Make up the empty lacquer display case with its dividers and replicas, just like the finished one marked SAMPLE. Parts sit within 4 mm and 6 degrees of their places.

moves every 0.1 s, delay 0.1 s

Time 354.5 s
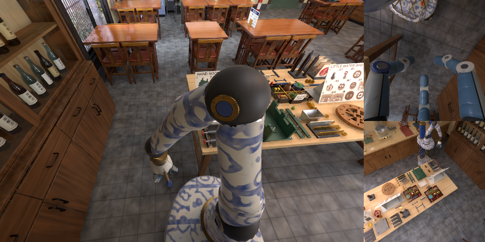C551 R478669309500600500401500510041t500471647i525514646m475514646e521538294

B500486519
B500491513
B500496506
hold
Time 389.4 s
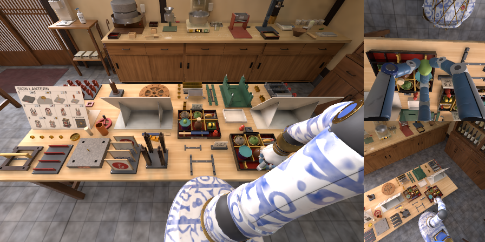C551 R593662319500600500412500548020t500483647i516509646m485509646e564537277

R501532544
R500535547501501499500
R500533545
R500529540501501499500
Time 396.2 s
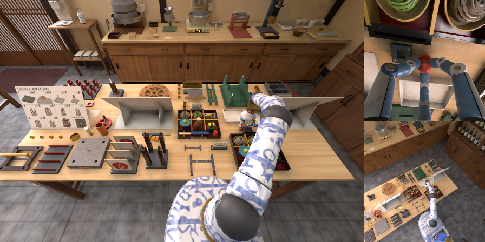C551 R604696400500600500407500538017t500484646i515509646m486508646e582596331

hold
Rt500509496m512494494
Ri487492493
Rt500510496
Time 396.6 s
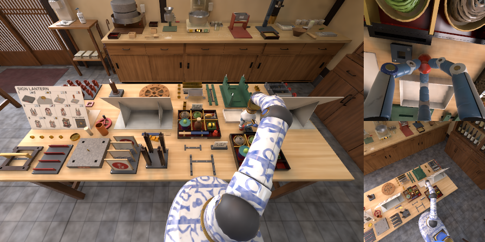C551 R604696400500600500407500538016t500484646i515508646m486508646e582596331

R500498499t500510495m513493493
R500490499
R500479500
R500463499
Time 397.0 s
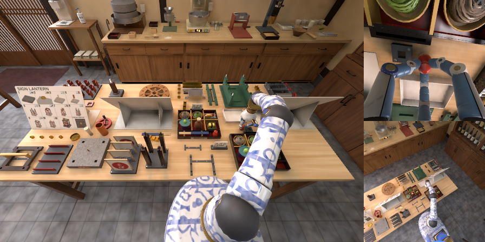C551 R604693400500600500407500538016t500484646i515508646m486508646e582592330

R503453495
R512455479500502500500
R522464461500503501500
R529476449500503501500
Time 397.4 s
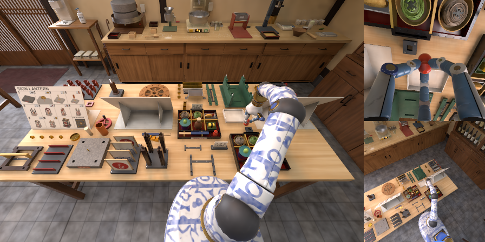C551 R608674394500600501408500539016t500484645i515508646m486508646e584576320

R532487444499503501500
R533495443499503501500
R533499443499503500500e516483464
R533500443499503500500
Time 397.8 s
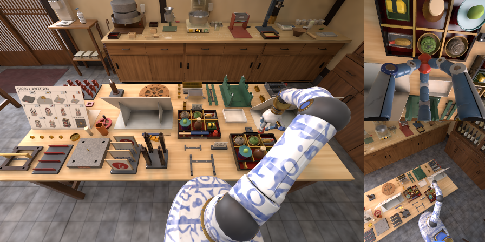C551 R622669370500600501410500544016t500484645i515508646m486508646e591565304

R532502444499503501500
R531506446499503501500
R529511449499503500500
R525520457499502500500
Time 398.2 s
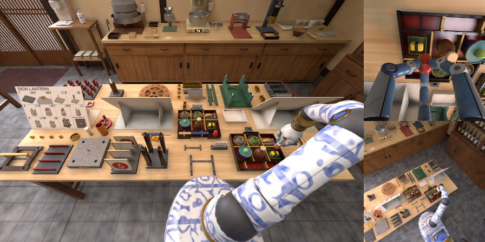C551 R637671345500600500412499548016t500484645i515508646m486508646e596562291

R519527466500502500500
R511527481
R504522494
R500512499
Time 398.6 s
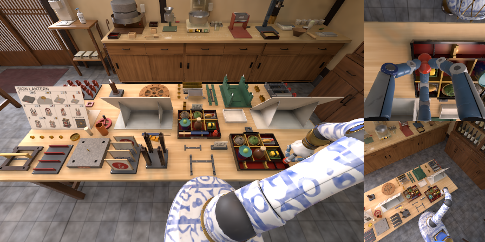C551 R644682333499600500413499550016t500484645i515508646m486508646e601567288

hold
hold
hold
hold
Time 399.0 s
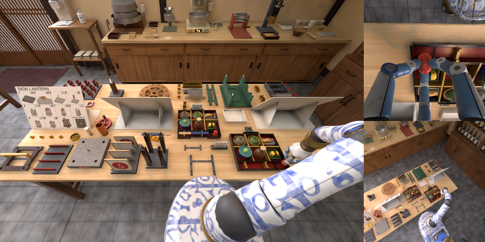C551 R644684333500600500413500550016t500484645i515508646m486508646e602567288

R501506500500501500500
R501513500
R501517501
R500517501i487491492
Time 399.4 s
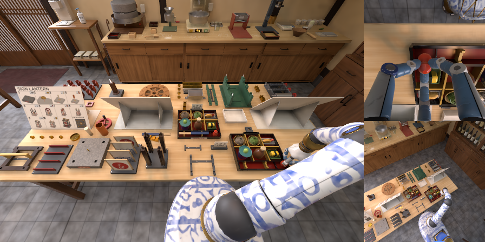C551 R644689333500600500414500551016t500484645i515508646m486508646e603571289

R500514500
R500510499
R500504500
hold
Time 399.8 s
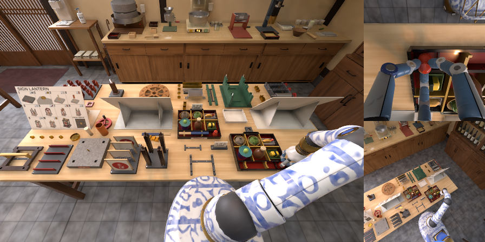C551 R644694333500600500414500551016t500484645i515508646m486508646e605573290

hold
hold
R500501500t500505498i493496497m506497497
Rt500501500i499500500m501500500
Rt500499500i501500500m499500500
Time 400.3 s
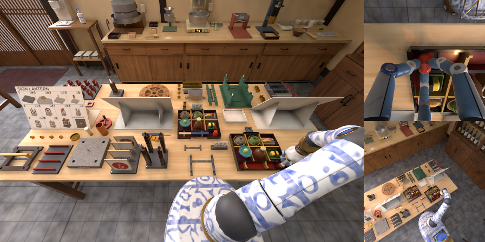C551 R644694333500600500414500551018t500484646i515509646m486508646e605574290

Rt500498500i501500500m499501500
Rt500498499i501501499m498501499
R500499500t500498499i502501499
R500495499t500497500i503502500m497502500
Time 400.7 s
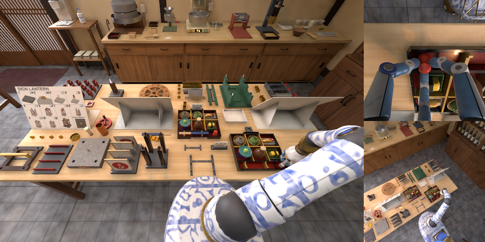C551 R644694333500600500414500551022t500481645i517510646m484509645e605573290

R499490499
R499484500t500497501m497502501
R500480501
R500482500t500498501i501501501m498501501
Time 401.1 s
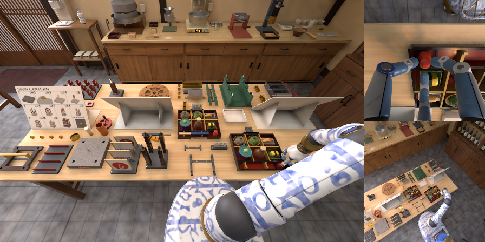C551 R644687333500600500414500551028t500478646i520511646m481511646e603569289

R500488500
R501494500t500499500i501501500
R500498500
hold
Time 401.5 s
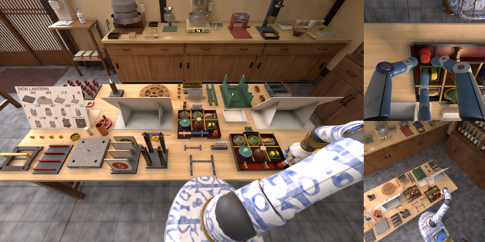C551 R644684333500600500414500551031t500476646i521512646m480512647e602567288

hold
hold
R499491501500501500500i499500500
R495482502500502500500
R480479508500507500500
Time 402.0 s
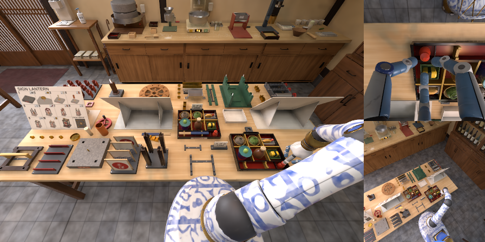C551 R643680333500600500415500552031t500476646i520512646m480512647e600565288

R464479515500513500500
R452484521500518500500
R445491523500520500500
R442496525500521501500
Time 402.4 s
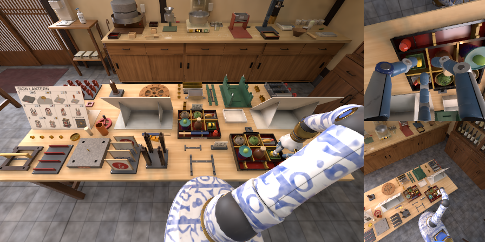C551 R623673342501600501430500572031t500476646i520512646m480512647e587555293

R441498525500521501500
R441499525500521501500
R442499525500521501500
R442500524500521500500
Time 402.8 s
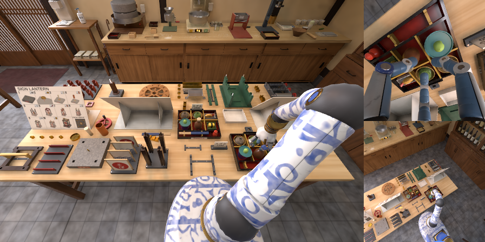C551 R597673353500600500457500590031t500476646i520512646m480512647e573550302

R443501524500521500500
R444503523500520501500
R447506523500519501500
R452511521500518500500
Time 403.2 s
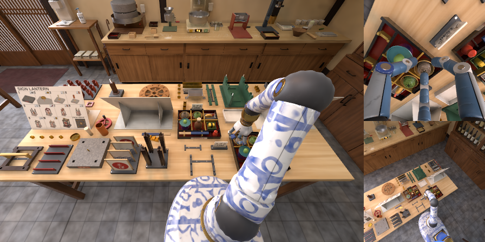C551 R572674363500600500487501599031t500476646i520512646m480512647e559550311

R459516517501515500500
R475518510501509501500
R490517504500504501500
R498511501
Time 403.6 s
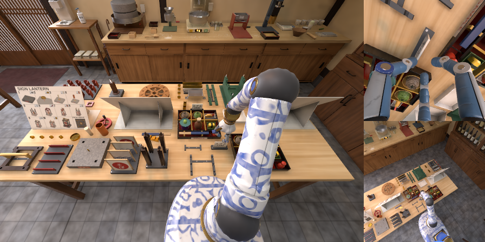C551 R560682368500600499503501600031t500476646i520512646m480512647e553554319

hold
hold
R500499500
hold
hold
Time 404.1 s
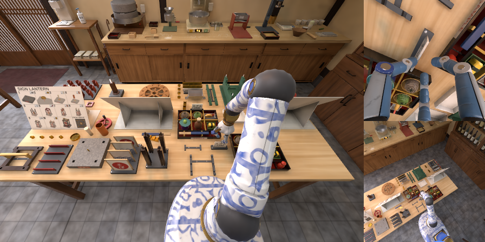C551 R559683368500600499503501600031t500476646i520512646m480512647e553555319

R496500497
R492500494
R490500493500499500500
R491499494
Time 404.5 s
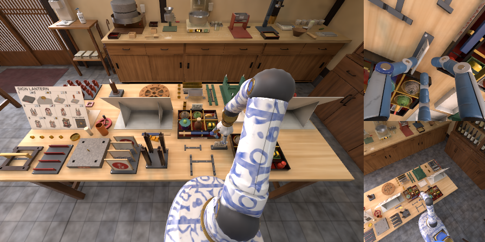C551 R557683366500600500502500600031t500476646i520512646m480512647e552554319

R495500497
hold
R500500500
hold
hold
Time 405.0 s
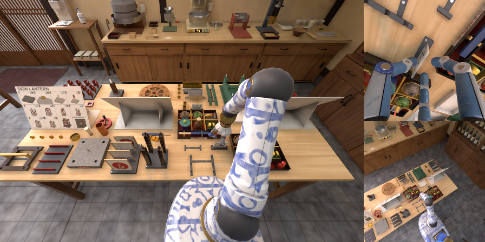C551 R555683365500600500502500600031t500476646i520512646m480512647e551553318

hold
R500494500
R502489500
R508492499
R514498498
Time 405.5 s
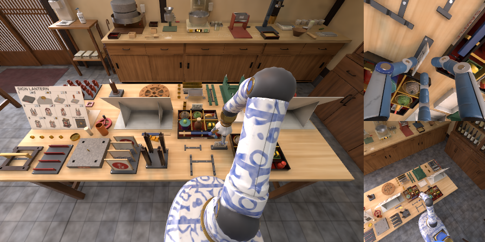C551 R556680365500600500502500600031t500476646i520512646m480512647e552552317

R511506499
R504510500
R500507500
R500502500501500499500
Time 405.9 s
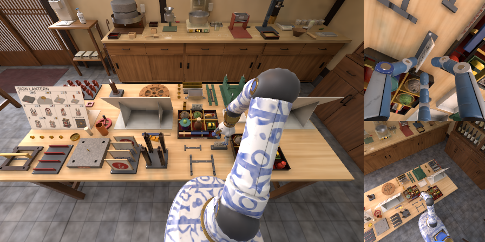C551 R560683365500600499502501600031t500476646i520512646m480512647e553553318

hold
R500500500500500500500
hold
hold
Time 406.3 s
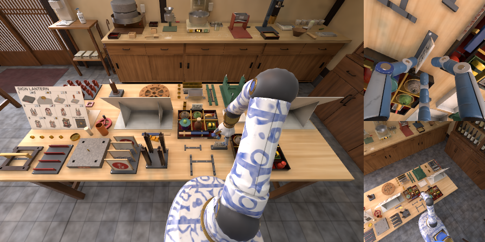C551 R560683365500600500502500600031t500476646i520512646m480512647e553553318

R499506499
R498513499
R498515500
R499513500
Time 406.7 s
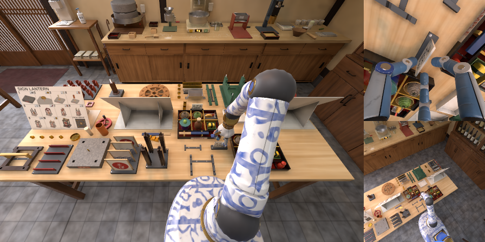C551 R559687364500600500502500600031t500476646i520512646m480512647e553556321

R500508500
hold
hold
Rt500502500i498499500m503499500
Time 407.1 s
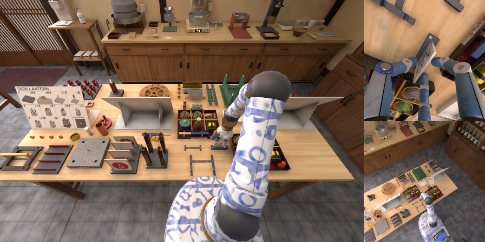C551 R559690365500600500502500600031t500476646i520512646m480512647e553557322

Rt500505500i496497500m505498500
Rm505497500
Rt500505500i496497500m505497500
Rt500505500i496498500m505497500
Rt500505500i496498500m505497500
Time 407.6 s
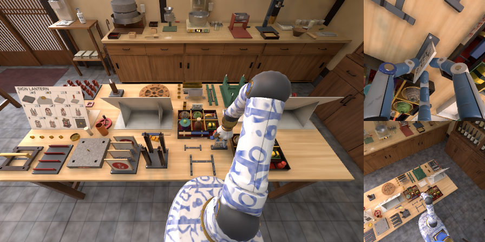C551 R559690364500600500502500600019t500482646i515509646m485509647e553557322

Rt500505500i496498500m505497500
Rt500505500i496497500m505497500
Rt500505500i496497500m505497499
Rt500499500i496497500m501499499
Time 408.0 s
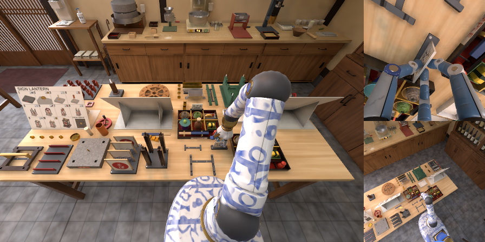C551 R559690364500600500502500600008t500488647i511506647m491506647e553557322

Rt500499500i495497500
Ri495497499
Rt500507497i493496496m507495496
Rt500520488i479487483m522487484
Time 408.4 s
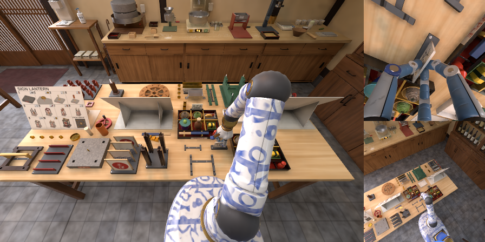C551 R559690364500600500502500600005t500487647i507505647m491505646e553557322

Rt500530480i469481470m533481470
Rt500531477i467480465m534480465
Rt500530478i467480465
hold
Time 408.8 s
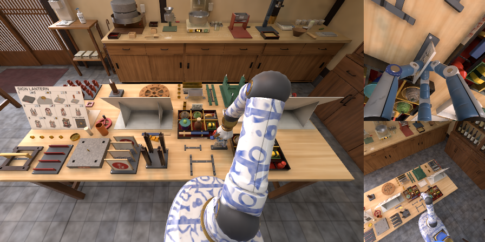C551 R559690364500600500502500600000t500490645i505504645m495504645e553557322

hold
R500492500
R500482500
R500470499
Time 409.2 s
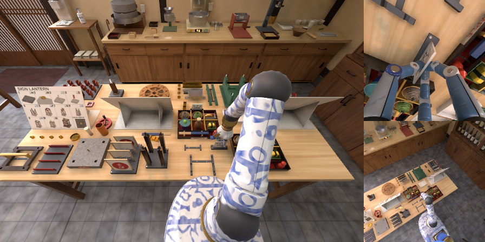C551 R559687364500600500502500600000t500490645i505504645m495504645e553555320

R502461500
R512457505
R525458511
R538470517
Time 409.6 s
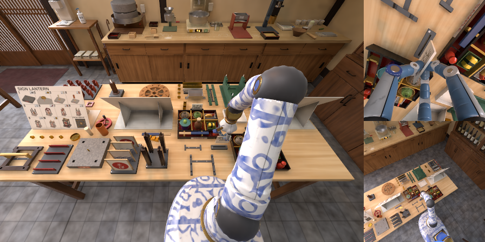C551 R563670366500600501502499600000t500491645i505504645m495504645e553547310

R548483522
R554492524
R555497524
R553501523e529526514
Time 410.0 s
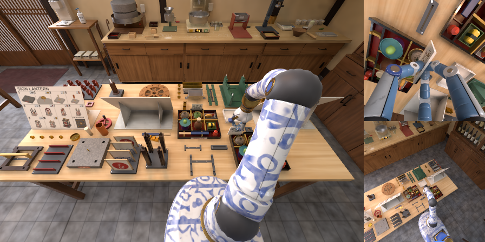C551 R584663376500600500501500600000t500491645i505504645m495504645e564554314

R551504523
R550508522
R546513521
R537522517t500529479
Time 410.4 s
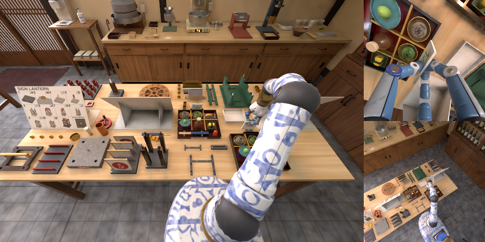C551 R606665386499600500501500600000t500491645i505504645m495504645e576569321

R527528512
R515526507
R505520502
R500511500
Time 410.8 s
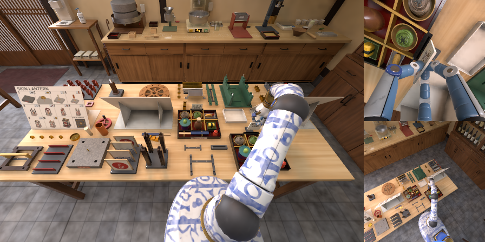C551 R616676390499600500501500600000t500491645i505504645m495504645e580580325

hold
hold
hold
R500500500
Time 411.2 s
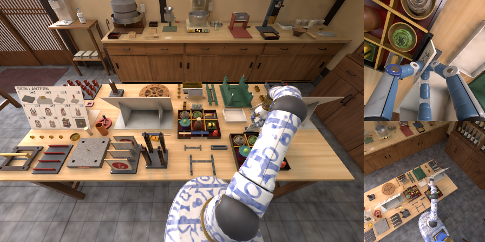C551 R616678390500600500501500600000t500491645i505504645m495504645e580580326

hold
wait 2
R501501499500500502500
R501502497500500504500
R502503496501500506500
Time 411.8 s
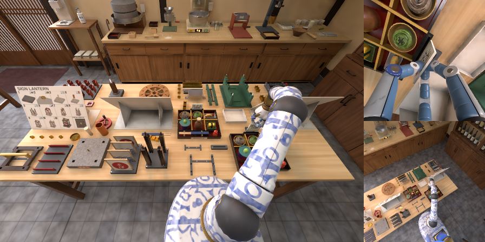C551 R616678390497600500501500600000t500491645i505504645m495504645e582581325

R501504497501500506500
R501505498
R500505499
R501504499
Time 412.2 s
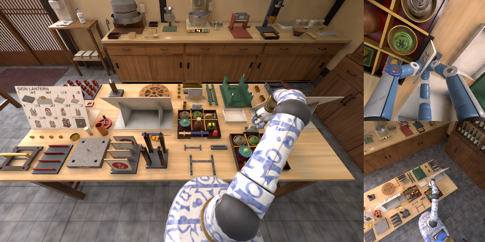C551 R617680389492600501502499600000t500491645i505504645m495504645e585583324

R503503500
R502504500
R500506500
R498505500500501497500
